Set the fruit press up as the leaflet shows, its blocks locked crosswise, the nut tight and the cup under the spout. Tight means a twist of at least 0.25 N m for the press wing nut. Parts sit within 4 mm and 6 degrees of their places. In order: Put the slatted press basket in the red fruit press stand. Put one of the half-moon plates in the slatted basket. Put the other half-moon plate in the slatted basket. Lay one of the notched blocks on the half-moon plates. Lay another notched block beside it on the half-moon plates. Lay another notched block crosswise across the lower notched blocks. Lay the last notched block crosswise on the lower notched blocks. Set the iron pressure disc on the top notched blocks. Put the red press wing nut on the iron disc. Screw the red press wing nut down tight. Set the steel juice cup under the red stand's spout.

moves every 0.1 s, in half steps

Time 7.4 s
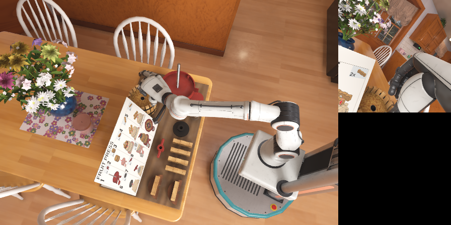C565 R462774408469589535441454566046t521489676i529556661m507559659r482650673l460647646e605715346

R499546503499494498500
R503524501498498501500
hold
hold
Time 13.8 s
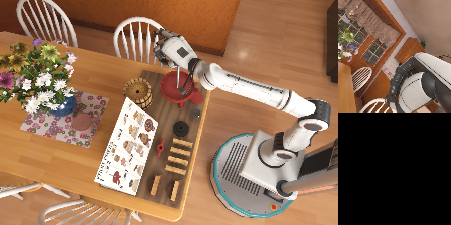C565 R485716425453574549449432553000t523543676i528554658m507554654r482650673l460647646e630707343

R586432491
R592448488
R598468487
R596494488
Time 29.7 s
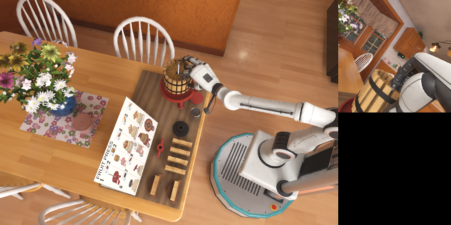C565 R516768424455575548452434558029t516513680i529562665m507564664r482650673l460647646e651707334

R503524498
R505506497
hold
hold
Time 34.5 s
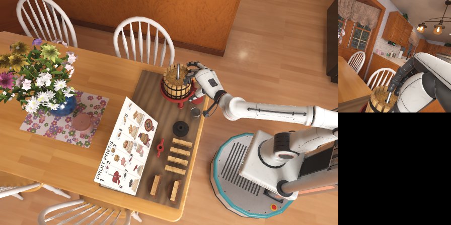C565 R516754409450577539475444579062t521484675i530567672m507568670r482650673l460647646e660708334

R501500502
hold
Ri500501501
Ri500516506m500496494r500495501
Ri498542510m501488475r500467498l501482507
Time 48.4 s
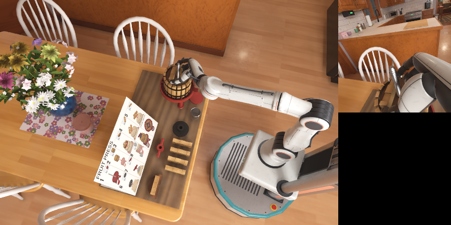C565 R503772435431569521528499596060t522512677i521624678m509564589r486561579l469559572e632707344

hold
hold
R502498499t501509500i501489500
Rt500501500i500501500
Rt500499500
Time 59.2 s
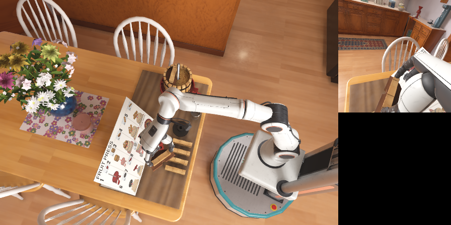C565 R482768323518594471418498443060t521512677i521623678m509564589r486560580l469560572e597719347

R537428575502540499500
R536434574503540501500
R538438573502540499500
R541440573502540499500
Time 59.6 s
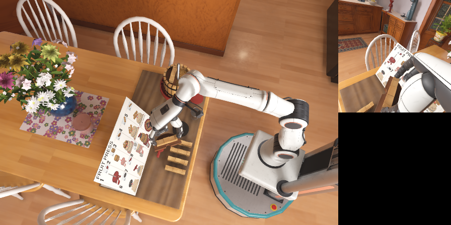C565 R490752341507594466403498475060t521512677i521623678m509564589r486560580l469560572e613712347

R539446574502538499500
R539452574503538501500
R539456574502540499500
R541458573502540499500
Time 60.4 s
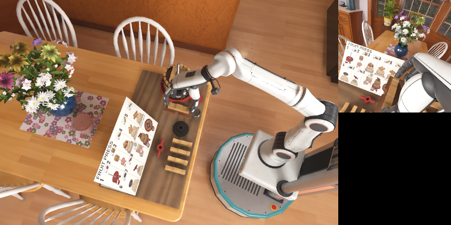C565 R505736373485594468407498536060t521512677i521623678m509564589r486560580l469560572e635707342

R536478569502540499500
R535484567503540498500
R533488568503540498500
R532490567503542498500
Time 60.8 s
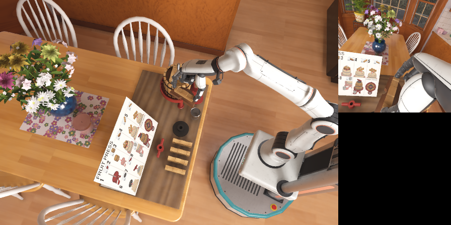C565 R512733388476594474422498563060t521512677i521623678m509564589r486560580l469560572e641706339

R531494568503542498500
R529498564502540499500
R528504562501540497500
R525508562501542497500
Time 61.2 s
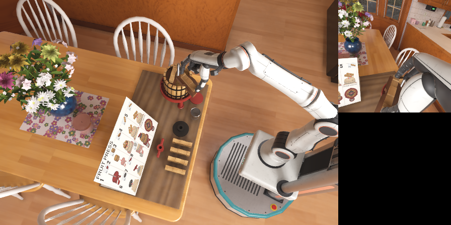C565 R518733402470593482446499584060t521512677i521623678m509564589r486560580l469560572e644706337

R522514561503542498500
R521518559503540498500
R518524557503540496500
R512530555501542497500
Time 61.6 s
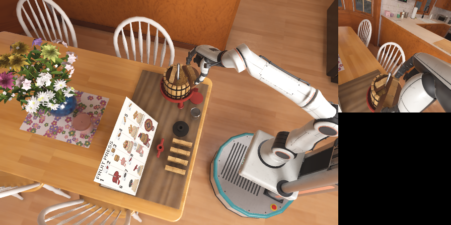C565 R522736414466594491470499595060t521512677i521623678m509564589r486560580l469560572e643706338

R506536552501542497500
R502538549503542498500
R494546547503542496500
R485554543501540497500
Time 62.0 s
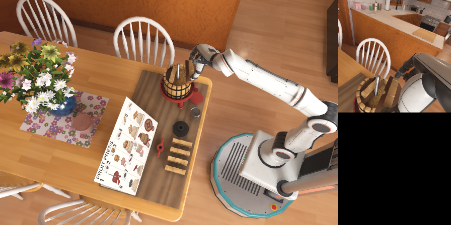C565 R522746426465594503505499600060t521512677i521623678m509564589r486560580l469560572e638707341

R472562536501538497500
R464562529502536499500
R462550519502524499500
R470534512502512499500
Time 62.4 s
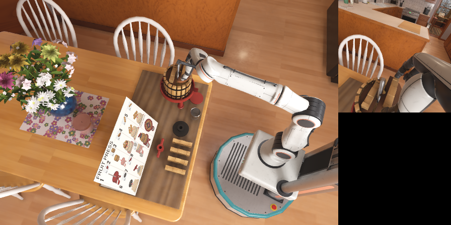C565 R516757432467594511526498596060t521512677i521623678m509564589r486560580l469560572e626708346

R484516504
R496504500
R503496501500500500500
R503498501
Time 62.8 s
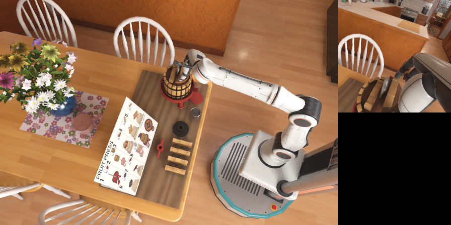C565 R514760433468594511528498596060t521512677i521623678m509564589r486560580l469560572e623709348

hold
Rt500520498i502479499r500502499
hold
hold
R503498501
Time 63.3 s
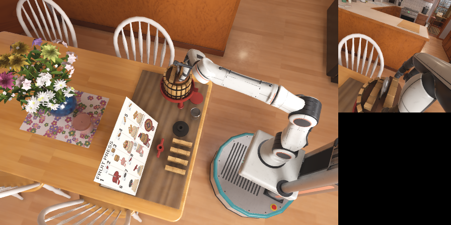C565 R514760433468594511528498596060t520511676i521623678m509564589r486561579l469560572e623709348

hold
hold
R503504498
R503512496501502502500
R503516496
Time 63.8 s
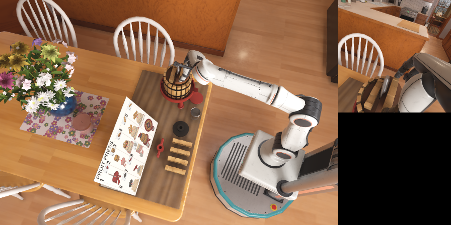C565 R514762433467594512529498596060t520511676i521622678m509564589r486561579l469560572e623709348

R503514496501500502500t502521499
R502506499
hold
hold
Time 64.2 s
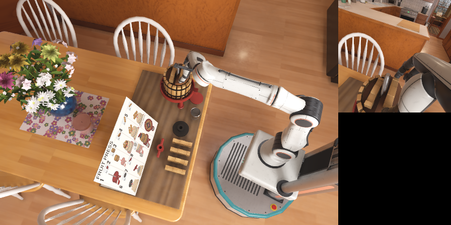C565 R514764432467594512529498596060t521511676i521622678m509564589r486561579l469560572e624709347

R503508498
R503516498501500497500
R504520500
R504520500500500500500
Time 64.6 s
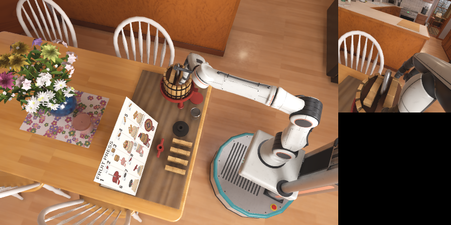C565 R514767432468594512529497596060t521511676i521622678m509564589r486561579l469560572e624709347

R502520499
R502518499
R502512499
hold
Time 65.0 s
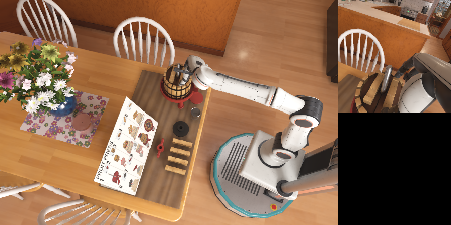C565 R514771432467594512529498596060t521511676i521622678m509564589r486561579l469560572e624709347

hold
R501502502
R499504503
hold
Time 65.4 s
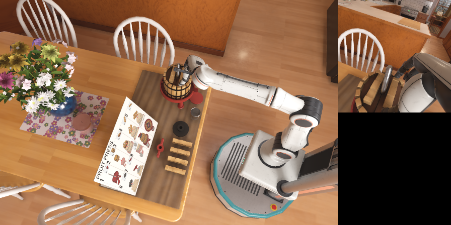C565 R514771432467594511528498596060t521511676i521622678m509564589r486561579l469560572e624709347

hold
R501504502t502516500i501485500
Rt500505500i500495500
Rt500499500i500501500
Rt500499500i500501500
Rt500498500i500501500
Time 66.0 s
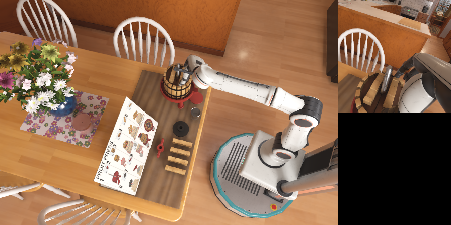C565 R514771433467594511528499596062t520510676i521624678m509564589r486561579l469560572e623709347

Rt500497500i500502500
Rt500493500i500505500m500499503r500499502l500499502
Rt501491500i500506500m500499508
Ri500503500m500497510r500497508l501497507
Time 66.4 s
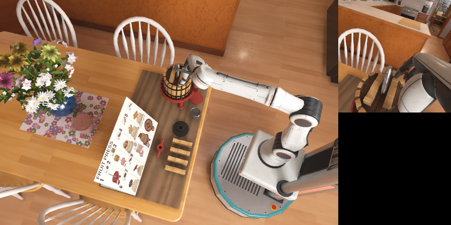C565 R514771433467594511529498596069t521506676i521629678m509562592r486561581l468559573e623709347

Rt500494500m500499510r500498505l502496506
Ri500499500m500500508r500498509l501498507
Rt499497500r500499507l501499505
Rm500501503r500499506l500501504
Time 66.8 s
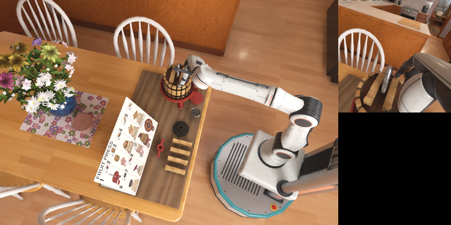C565 R514771433467594512529498596072t522502677i521630678m509561603r486558589l470555581e623709347

Rl501500503
Rt498499500m500500501
R502500499t498496500i500503500
R503486498t498489499i500509500
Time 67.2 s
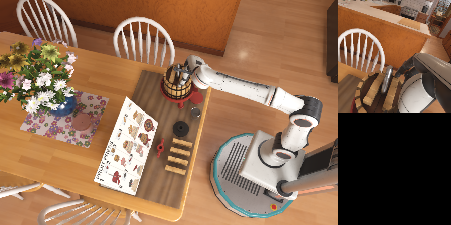C565 R514771433467594511529498596074t522501677i521630678m509562605r486557593l470555585e623709347

R509468495502496499500t498487499i500509500
R517448489501484502500t500494500
R525440479499474503500t501501500
R532450466497466504500
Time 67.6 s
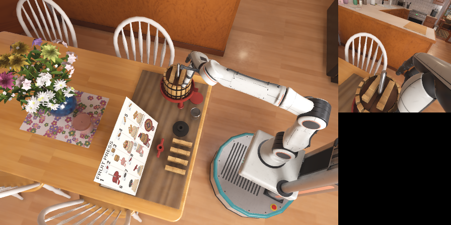C565 R517760429465594507515498599087t521492676i521639678m509562605r486557593l470555585e630707345

R535466455497462504500t501503500
R533480448497462504500
R528492443496462505500
R523504439496462505500
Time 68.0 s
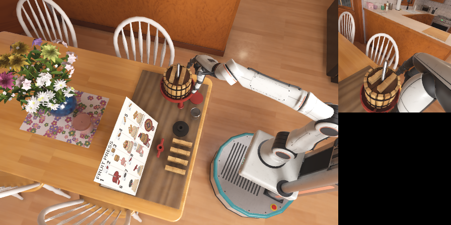C565 R523757417462592494486500599086t521493676i521639678m509562605r486557593l470555585e645706337

R520512436497462504500
R516522434496462505500
R510532432496462505500
R503540432496462505500
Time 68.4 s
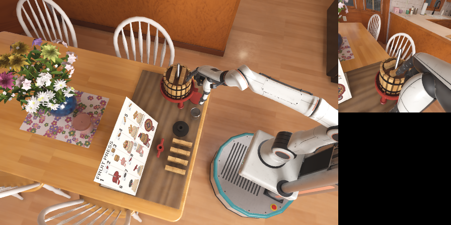C565 R526763401463591482458501591086t521493676i521639678m509562605r486557593l470555585e655708331

R497548429496462505500
R492556429496462505500
R490562428496462505500
R484568426496460505500
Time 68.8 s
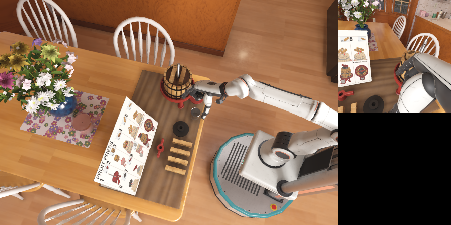C565 R525773387467590472437501578086t521493676i521639678m509562605r486557593l470555585e659709328

R478574428494462506500
R474580430493464504500
R471582431495464503500
R468584433496464505500
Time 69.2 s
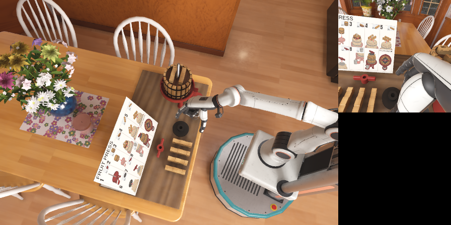C565 R519792369476589461416501554086t521493676i521639678m509562605r486557593l470555585e653707332

R468586438494466506500
R470584446494468506500
R470578455496472505500
R478562469496480505500
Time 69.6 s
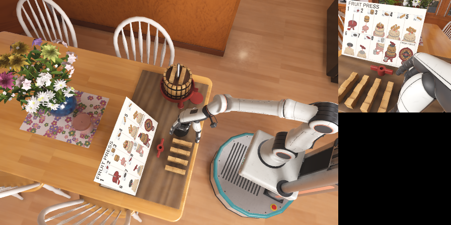C565 R513810358484587454405500533086t521493676i521639678m509562605r486557593l470555585e639706340

R489540483496488505500
R498520492
hold
R502500499500500500500
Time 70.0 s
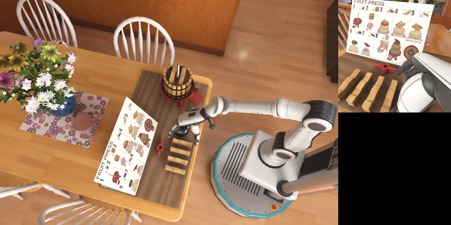C565 R512814356484587452404499529086t521493676i521639678m509562605r486557593l470555585e634707342

hold
hold
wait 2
R502510499
R503524496498502501500
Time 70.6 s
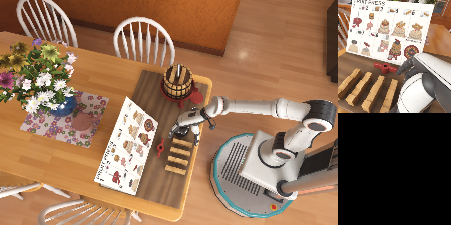C565 R512814356484587453404499529086t521493676i521639678m509562605r486557593l470555585e634707343

R503530494
R501526493
R500516496
hold
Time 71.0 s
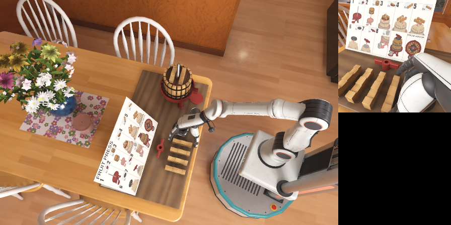C565 R512820355484586452405499530086t521493676i521639678m509562605r486557593l470555585e631707344

hold
hold
Rt500504500i500497500
Rt500510500i500491500
Rt500513500i500488500
